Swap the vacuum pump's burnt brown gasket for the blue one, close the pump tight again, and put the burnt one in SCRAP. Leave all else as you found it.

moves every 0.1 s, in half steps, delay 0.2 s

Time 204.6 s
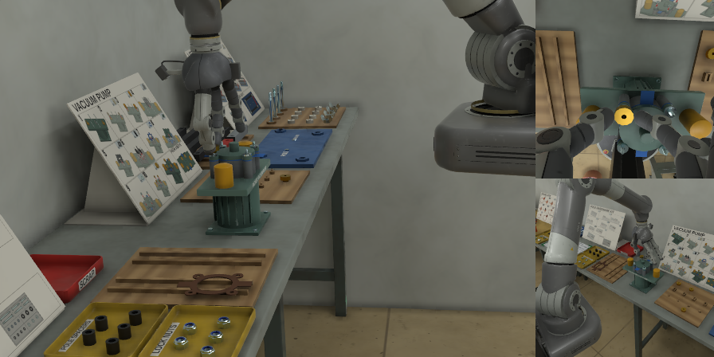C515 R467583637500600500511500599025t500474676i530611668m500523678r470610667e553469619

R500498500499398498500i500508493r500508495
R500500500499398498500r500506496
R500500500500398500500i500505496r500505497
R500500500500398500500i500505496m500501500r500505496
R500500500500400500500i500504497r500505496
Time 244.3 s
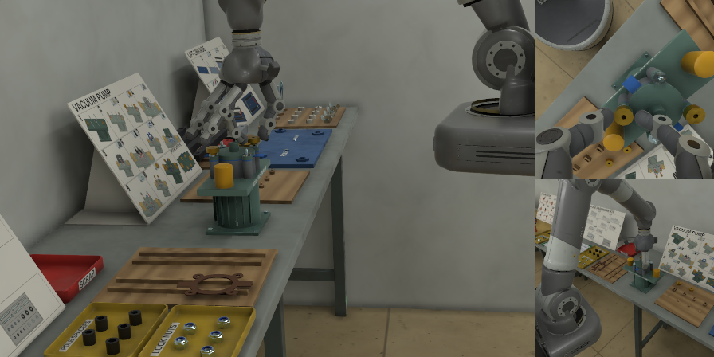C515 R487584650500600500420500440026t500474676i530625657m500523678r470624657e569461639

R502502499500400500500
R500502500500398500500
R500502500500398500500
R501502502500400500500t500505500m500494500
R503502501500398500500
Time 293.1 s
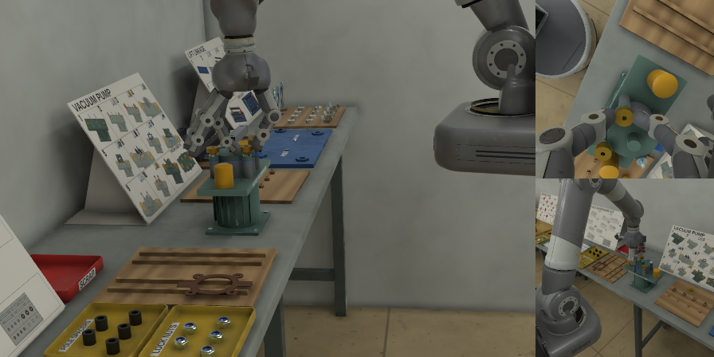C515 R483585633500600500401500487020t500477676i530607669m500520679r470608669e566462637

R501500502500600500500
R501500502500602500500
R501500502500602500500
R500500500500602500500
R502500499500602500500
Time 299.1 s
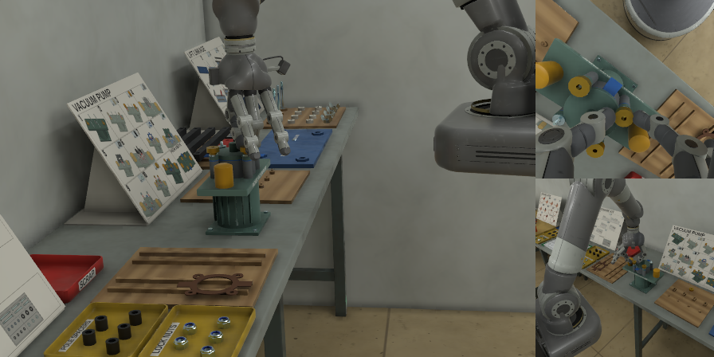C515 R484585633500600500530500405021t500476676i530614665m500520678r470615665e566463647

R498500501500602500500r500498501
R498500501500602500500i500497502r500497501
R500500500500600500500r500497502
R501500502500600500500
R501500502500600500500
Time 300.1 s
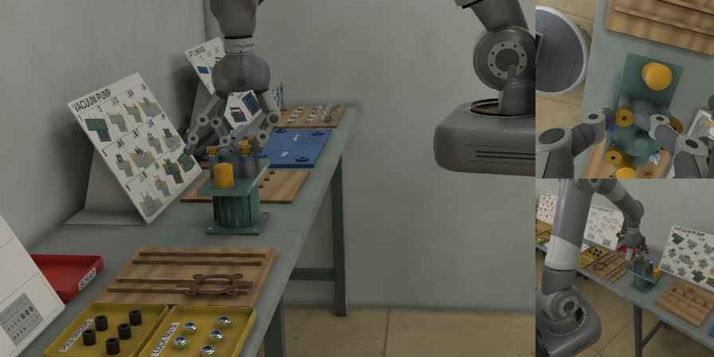C515 R483585633500600500401500511020t500476676i530608669m500520678r470608669e566462636

R501500502500602500500
R501500502502602499500
R502500499502600499500
R502500499501600502500t500503499
R502500499501602502500
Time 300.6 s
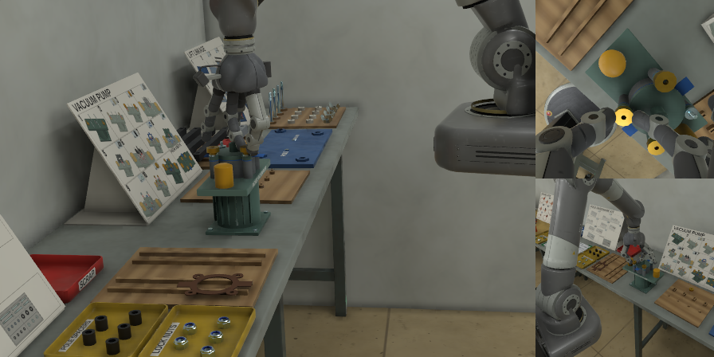C515 R484585634500600500455500590019t500476676i530608669m500519677r470608669e566462631

R500500500500602500500m500496499
R500500500500602500500
R500500500500600500500
R500500500500602500500
R500500500500602500500
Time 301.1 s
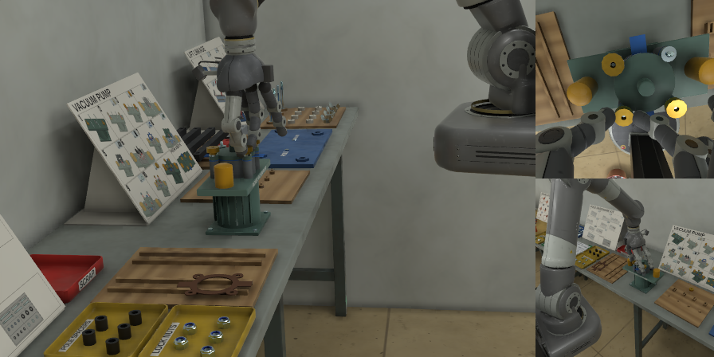C515 R484585634500600500550500586020t500476676i530608669m500520677r470608669e566462626

R502500499500602500500t500502499m500498499
R502500499502602499500t500499500m500499500
R500500500502582499500t500498500m500502500
R500500500500540500500
hold
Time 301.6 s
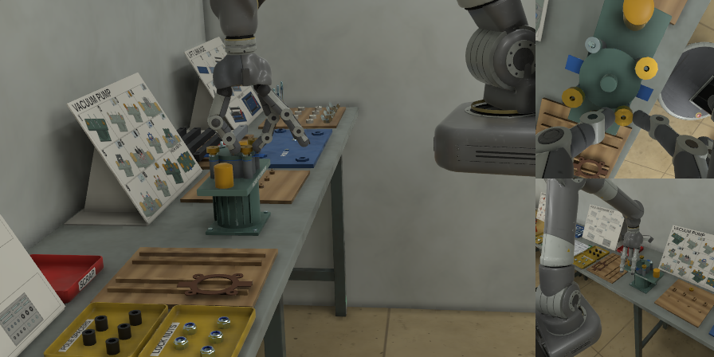C515 R484585633500600500600500505021t500475676i530608669m500520677r470608669e566462621

hold
hold
R501498502500456500500
R501498502500412500500
R500498500500398500500
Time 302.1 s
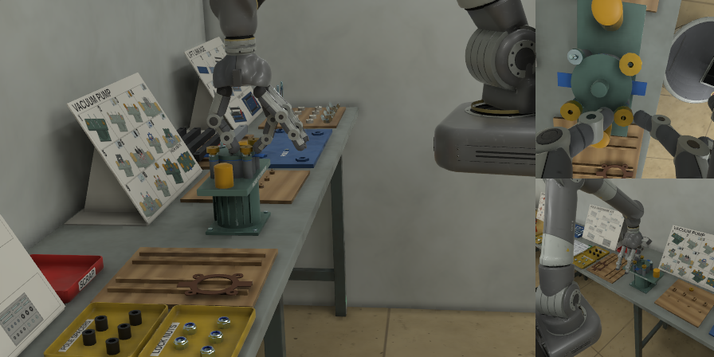C515 R484585633500600500599500487025t500473676i530608669m500522678r470608669e566462620

R498498501500398500500
R498498501500398500500
R501498502500398500500
R500498500500398500500t500501500i500506496m500501500r500506496
R500498500498398501500i500511493r500511493
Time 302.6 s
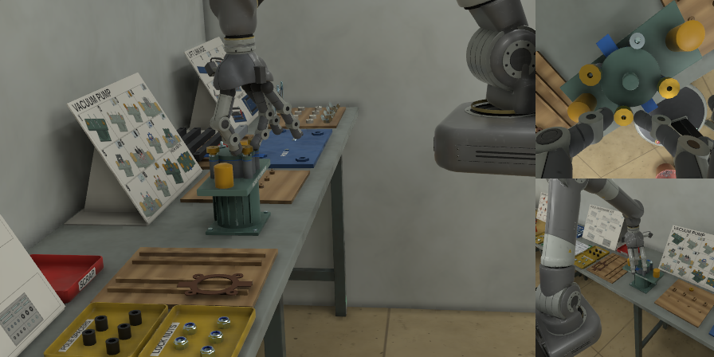C515 R484584634500600500569500572025t500473676i530608669m500522678r470608669e566462625

R498498501498398501500
R500498500500398500500i500506495r500507495
R500498500500400500500i500503497r500504496
R500500500500398500500i500505496m500501500r500504496
R498500501500398500500i500509492r500504497
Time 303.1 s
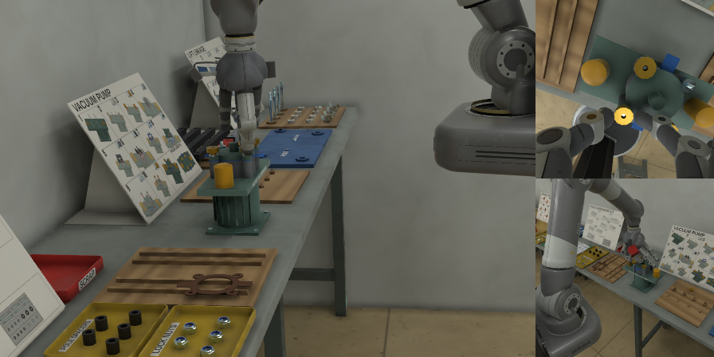C515 R484584634500600500477500597025t500474676i530619662m500523678r470619662e567461630

R500500500499398498500r500505496
R499500498499398498500i500505496
R500500500500400500500i500503497r500503497
R500500500500400500500
R502500499500398500500i500501499
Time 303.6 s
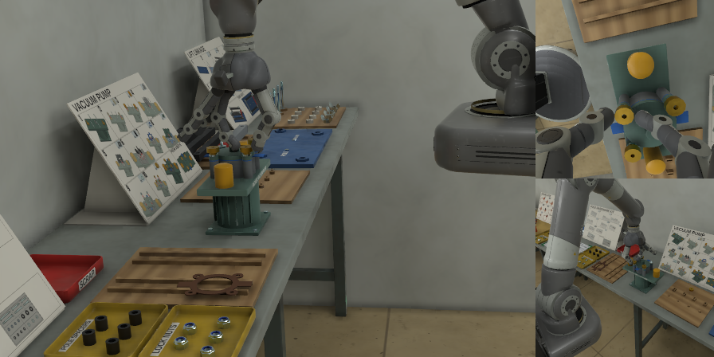C515 R483584633500600500406500533026t500474676i530623658m500523678r470623659e566461634

R502502499500398500500
R500502500500400500500e499502525
R500500500500400500500
R501500502500398500500
R502502499500398500500
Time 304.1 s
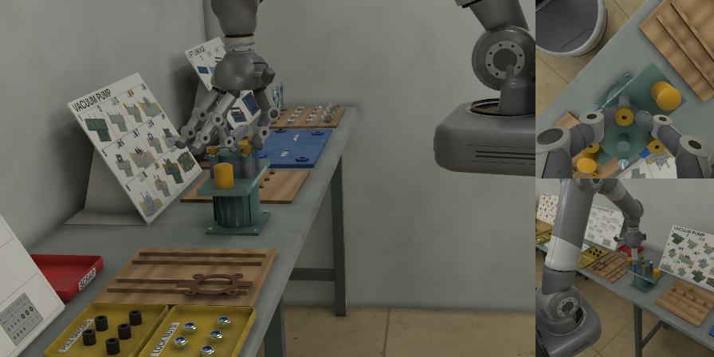C515 R484584633500600500420500439026t500474676i530625656m500524678r470625657e567462640

R502502499500400500500
R500502500500400500500
R500502500500398500500
R500502500500398500500t500502500m500499500
R501502502500400500500t500501500m500496500
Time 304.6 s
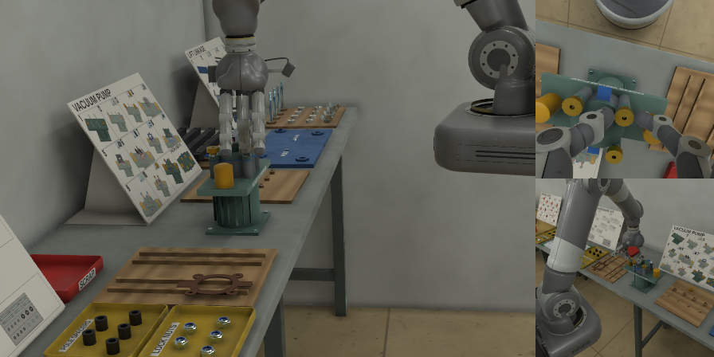C515 R484584633500600500507500400026t500474676i530625657m500524678r470625657e567463645

R501500502500400500500
R500500500500426500500m500496500
R500500500500468500500m500496500
Rt500503499i500499501m500498499r500499501
Rt500504499i500495505m500496499r500494505
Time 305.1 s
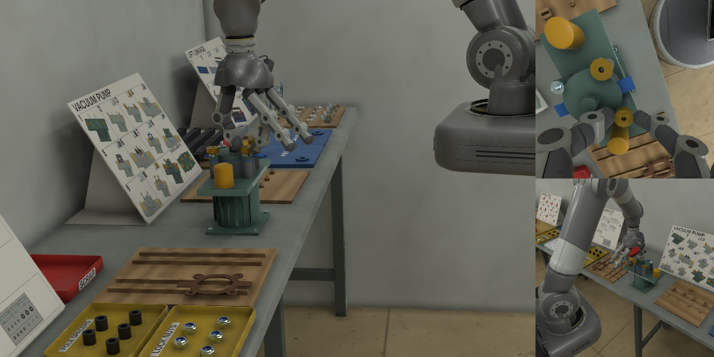C515 R484585633500600500583500444022t500475676i530625657m500521678r470625657e566464651

R500500500i500493506r500493506
R500500500500528500500t500507498i500493506m500492497r500492506
R500500500500570500500t500510497i500493506m500487495r500492506
R499500498500596500500i500495504m500487495r500492506
R499500498500602500500t500510497i500495504m500486495r500492505
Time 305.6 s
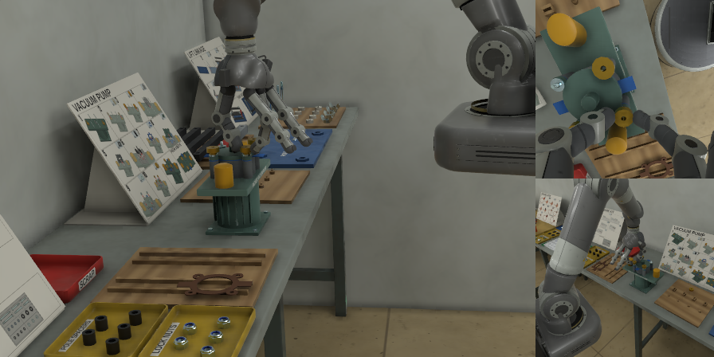C515 R484585633500600500579500439020t500476676i530617664m500520678r470618662e566464651

R499498498500602500500i500495503r500492505
R500498500500602500500i500496503r500492505
R498500501500602500500i500497502r500492505
R498500501500602500500i500495503r500492505
R498498501500602500500i500498501r500492504
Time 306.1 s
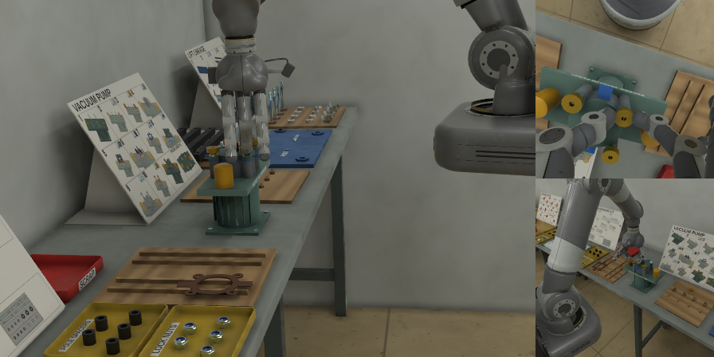C515 R484585633500600500495500400019t500477676i530609669m500519677r470606670e566463644

R498500501500600500500i500498501
R501500502500600500500i500497501r500496502
R501498502499600503500
R501500502500596504500i500496502r500498501
R501500502500590509500i500495503
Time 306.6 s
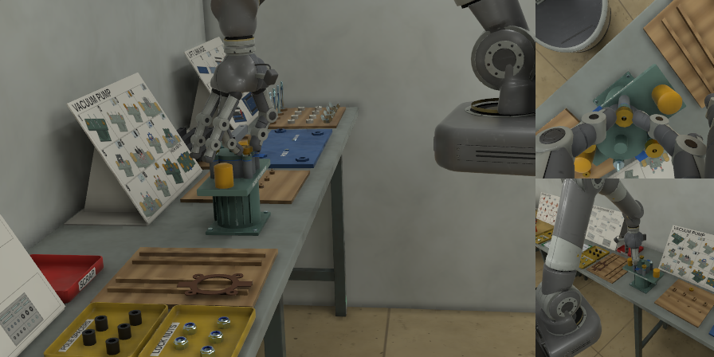C515 R484585633500600500414500449019t500477676i530605672m500519678r470596676e566462639

R503500501500584513500
R503500501503582514500
R503502501502584508500
R500500500502588504500
R500500500500590500500
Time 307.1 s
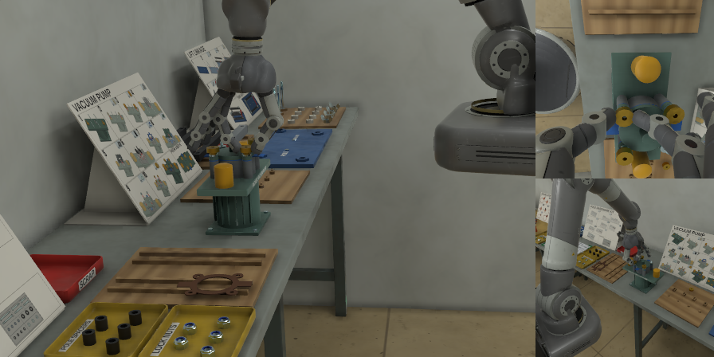C515 R484585633492600503406491533019t500478676i530598675m500520678r470595677e570460633

R501500502500592500500
R501500502502594499500
R501502502502598499500
R501502502496602502500
R502500504488606503500
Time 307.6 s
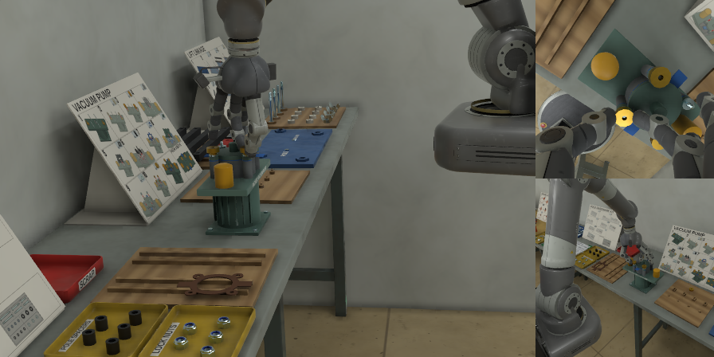C515 R484585633497599510466490593019t500478676i530598676m500520678r470595677e568461628

R503500505486606503500
R504500503488606503500
R503500501495606504500
R503500501499606503500
R500500500500604500500
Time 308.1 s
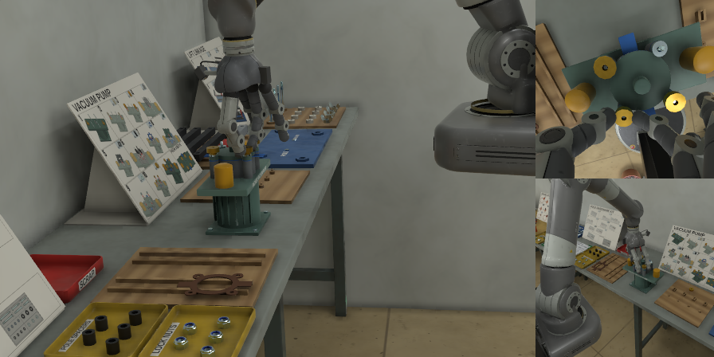C515 R484585634501600501562499578019t500477676i530598676m500519678r470595677e565462625

R499500503500602500500
R499500507501590502500
R501500502500550500500
R500500500500514500500
hold
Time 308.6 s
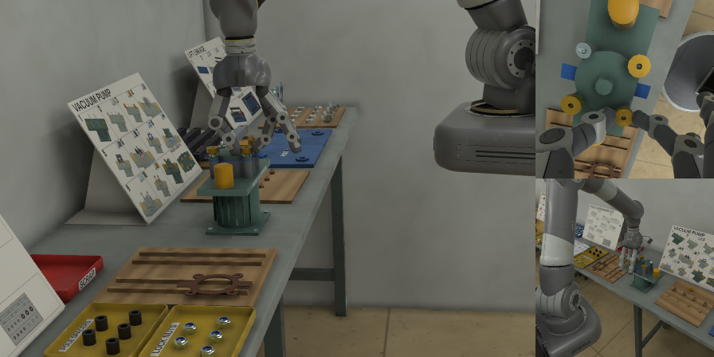C515 R484585633500600500600500493019t500476676i530598676m500519678r470595677e566462620

hold
Rt500507498m500491497
Rt500502499m500498499
Rt500499500m500501500
Rt500497500m500502500
hold
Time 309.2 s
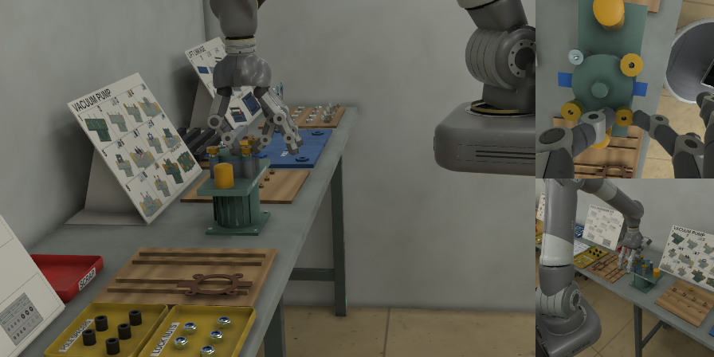C515 R484585633500600500599500488021t500476676i530598676m500520678r470595677e566462620

Rm500501500
R500492500t500496500i500503498m500504500r500504498
R501470502500496500500t500498500i500514491m500505500r500516491
R496456511500484500500i500520487r500520488
R489470532500454500500i500519487r500516490
R483488553500428500500i500514490r500514490
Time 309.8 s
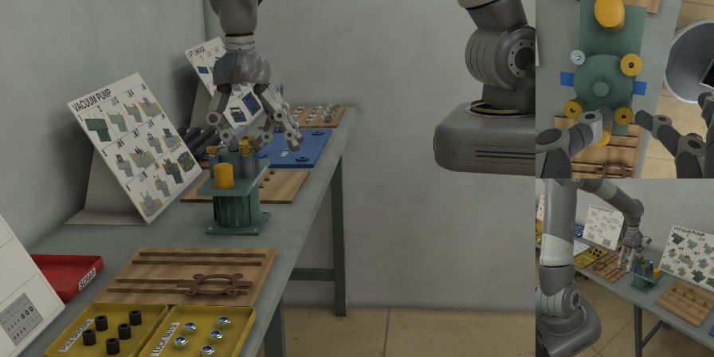C515 R484582634500600500599500489029t500472676i530602673m500524678r470599674e567461621

R480496559499418498500i500508494r500510492
R482496558500416500500i500505496r500509493
R482498558500416500500
R482496558500416500500
R481498561500416500500
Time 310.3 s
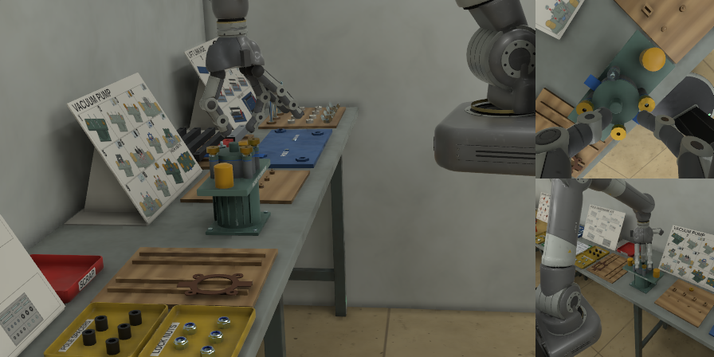C515 R480578647500600500586500551031t500471676i530624658m500526678r470622659e565462627

R480502559500414500500
R482504558500414500500
R481508556500414500500
R482516555499412503500
R484524554498412501500
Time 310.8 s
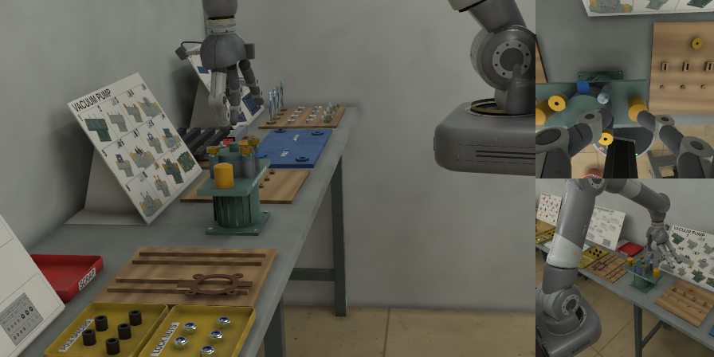C515 R474578663501600500521500598031t500471676i530624657m500526678r470624657e559466637

R484530554500410500500e481524552
R483536553501408502500
R486542554501406502500
R488546553500404500500
R485550552500402500500
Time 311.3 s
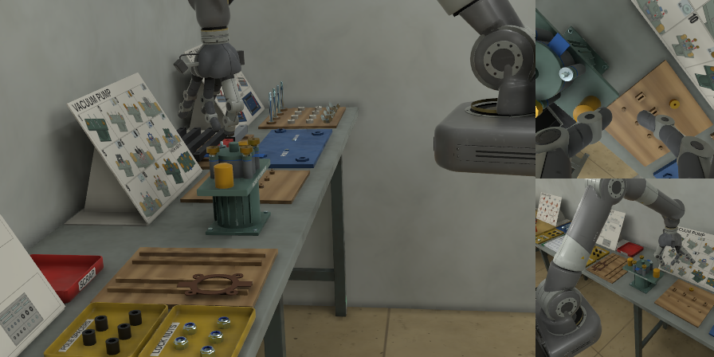C515 R469585678500600500438500578031t500471676i530624657m500526678r470624657e553472650

R485550552501402502500
R485550552501404502500
R488550553500404500500
R488550553500402500500
R487548551501404502500
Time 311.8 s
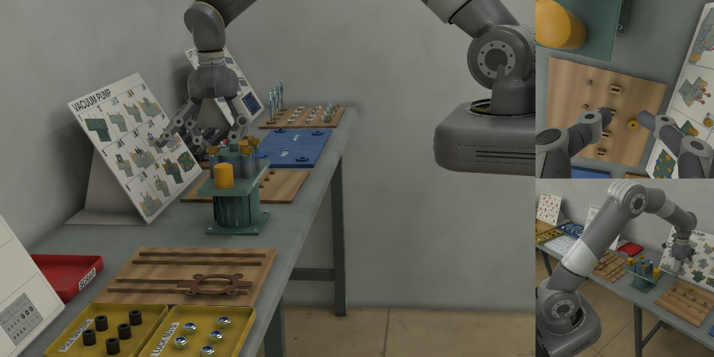C515 R465598693500600500400500495031t500471676i530624657m500526678r470624657e548483665

R487548551501406502500
R486546549500410500500
R487544546500416500500
R493532535501436502500
R498514514501472502500
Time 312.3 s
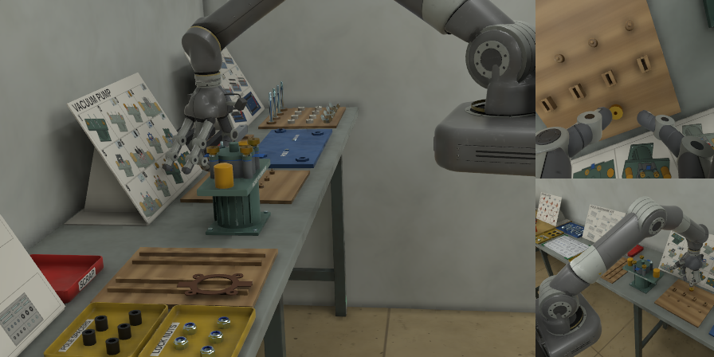C515 R462612707501600500444500417031t500471676i530624657m500526678r470624657e544497680

hold
R499498498
hold
R500506500t500503499m500498500
R499520498t500505499i500497503m500495499r500495505
